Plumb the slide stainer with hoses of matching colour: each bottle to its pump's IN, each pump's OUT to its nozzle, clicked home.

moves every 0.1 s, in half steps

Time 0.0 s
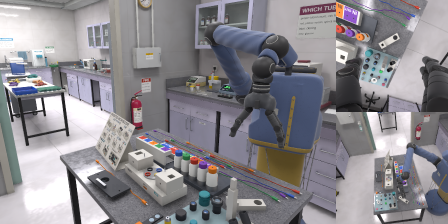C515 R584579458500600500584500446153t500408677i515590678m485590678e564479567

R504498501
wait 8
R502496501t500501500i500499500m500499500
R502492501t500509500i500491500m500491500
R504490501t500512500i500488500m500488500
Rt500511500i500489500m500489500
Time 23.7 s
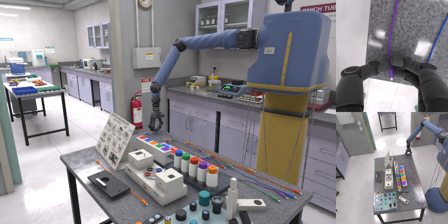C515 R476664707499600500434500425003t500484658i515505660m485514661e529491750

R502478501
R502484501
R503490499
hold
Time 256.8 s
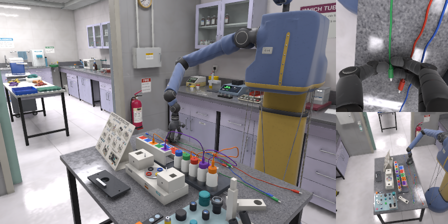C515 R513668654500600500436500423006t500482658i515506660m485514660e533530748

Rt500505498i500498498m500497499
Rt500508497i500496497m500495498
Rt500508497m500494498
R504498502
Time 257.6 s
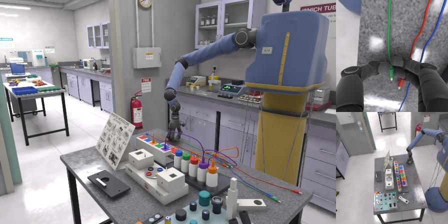C515 R513665654500600500436500423002t500485658i515505659m485514660e533529748

R503474499i500498499
R503478499500498500500
R502484501
R502490501
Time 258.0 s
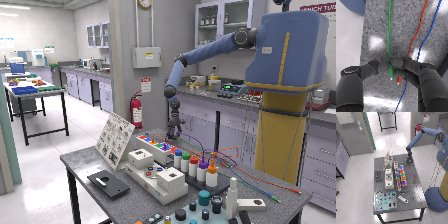C515 R513662654500600500437500422003t500485658i515505660m485514661e532526749

hold
hold
hold
R504488497500502500500
R504476493498504499500
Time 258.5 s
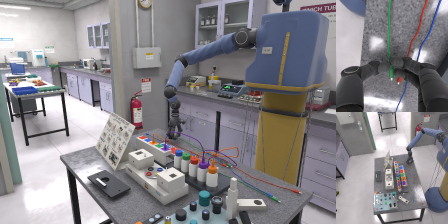C515 R513661654500600500437500423003t500485658i515505660m485514661e532525749

R506466480493512492500
R509462469486520484500
R510464454480526478500i500497499m500495498
R512466441474530476500t500504498i500496498
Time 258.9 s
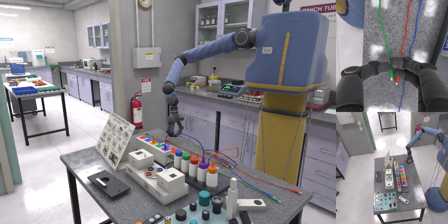C515 R515654647509599490427500432003t500485658i515505660m485514661e531521750

R511468429470530476500t500505497m500494497
R511468425467530476500t500506497i500495497
R513470426466530478500t500507497m500493497
R510470422465530480500t500507496i500494497
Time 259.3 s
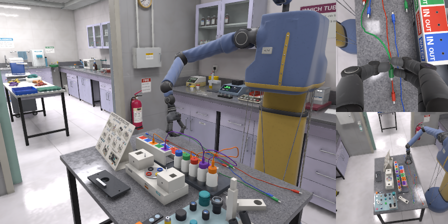C515 R517647631521591465413501450002t500485658i515505660m485514661e532519752

R511472420466530483500m500492496
R511472420464530486500
R511472420462528487500
R511474420462528487500t500507496e524530514
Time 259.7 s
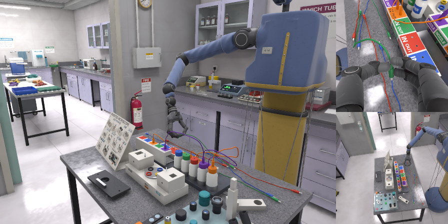C515 R519641613521577440405501469002t500485658i515504660m485514661e536522755

R510476420463530490500
R512478419462530494500
R511478420462528496500
R510482422462528496500
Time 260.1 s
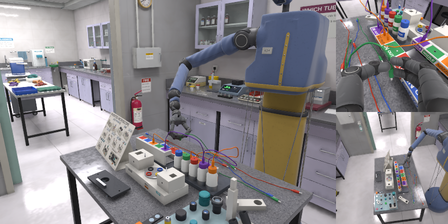C515 R520636595511557419401502488001t500485658i515504660m485514661e543535757

R510486422461530498500
R511490425462530501500
R511494429462530503500
R512500432462530503500e585620469
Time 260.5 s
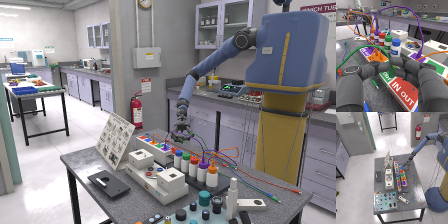C515 R521633578493533406400502508001t500485658i515504660m485514661e560559755

R511510438464528504500e584616458
R510516445465526507500e593616451
R508522457472520506500
R506524470482514504500
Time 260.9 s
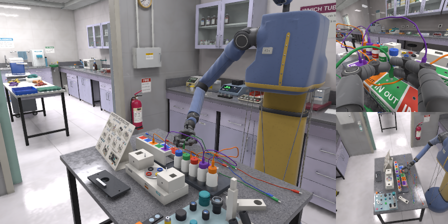C515 R523636566476509403403503524001t500485658i515504660m485514661e576582745

R505520482489508503500t500506497i500496498m500493497
R503516490m500494497
Rt500503499i500498499m500496498
hold
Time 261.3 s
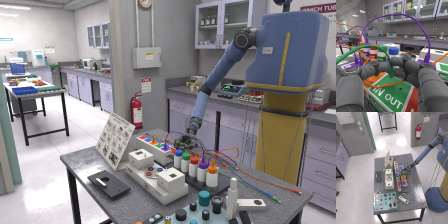C515 R522639564473504404404503527002t500485658i515504660m485514661e581588741

Rm500495498
Rt500504498
hold
hold
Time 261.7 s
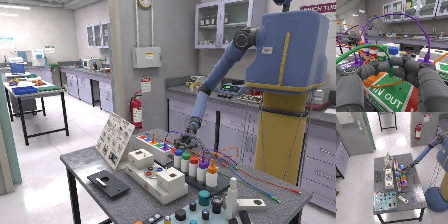C515 R523639564473504404404503527002t500485659i515505660m485514661e581588741

hold
hold
hold
R510502498
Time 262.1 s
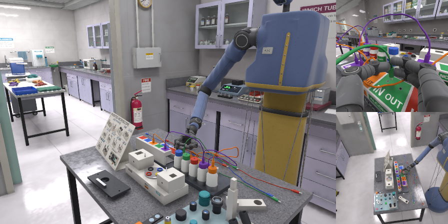C515 R522639564473504404404503527002t500485659i515505660m485514661e581588741

R516506495501498498500
R515508492
R511508492
R505506494
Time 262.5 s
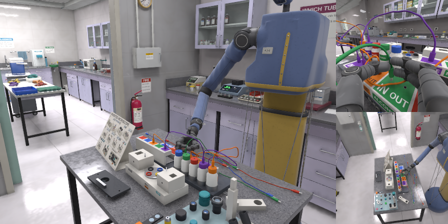C515 R525641562474505404404504527002t500485659i515505660m485514661e582589740

R503502495
R502502496
R502502496
R502500496
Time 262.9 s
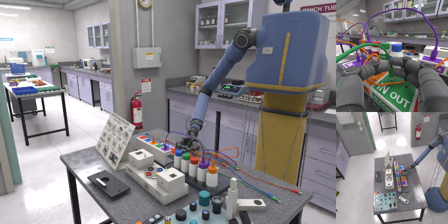C515 R525643561474505404404504527002t500485659i515505660m485514661e582590739

R502500496
R502500496
R502502496
hold
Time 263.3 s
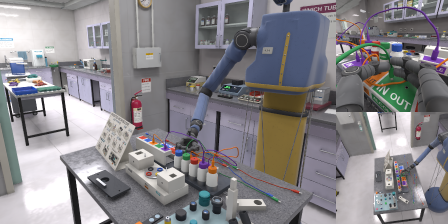C515 R525643561474505404404504527002t500485659i515505660m485514661e582590738

Rt500505497i500496498m500494497
Rt500506497
Rt500507497i500495497m500493497
hold
Rt500509495i500493496m500491496
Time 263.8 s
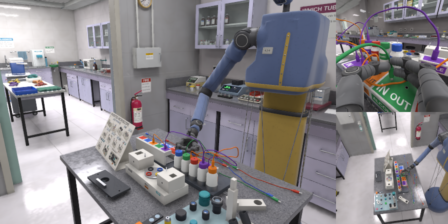C515 R525643560474505404404504527002t500485659i515504660m485514661e582591738

R501504503t500513493i500490494m500488494
R499506506t500513492m500487493
R501508507t500513492
R500512504
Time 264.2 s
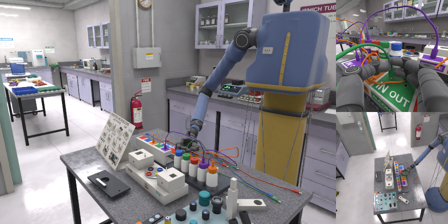C515 R524644561474505404404504527000t500486658i515503660m485513661e582590738

Ri500490494
hold
hold
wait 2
R501512503
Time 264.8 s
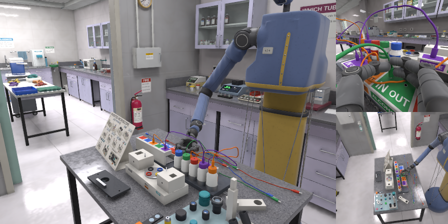C515 R524644561474505404404504527000t500486658i515503660m485513661e582591738

R501520503
R503524504
R503528504
R501522503
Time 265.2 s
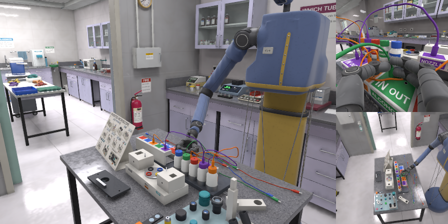C515 R524646561474504404404504527000t500486658i515503660m485513661e583591737

hold
R503522504
R502520505
R503510504
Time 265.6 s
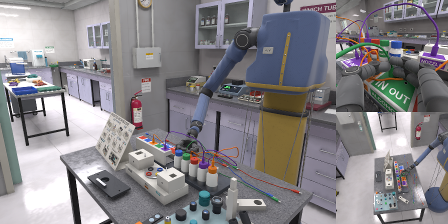C515 R524646561474505404404504527000t500486658i515503660m485513661e583591737

R503500504
R501500503
hold
R503500504
hold
